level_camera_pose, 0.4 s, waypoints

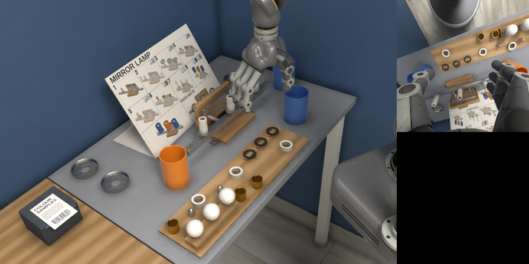R 121 699 1036, -3 100 -2, -88 -3 -47, 127, tips 0 -78 176, 30 72 178, 0 72 178, -30 72 178. Base. Camera 948, -6 62 78, 100 9 0
R530675509497600498412497453127t500500500i500500500m500500500r500500500 B500500500

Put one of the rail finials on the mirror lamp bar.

R523683502497600498409496458098t500512499i500481500m500481500r500481500
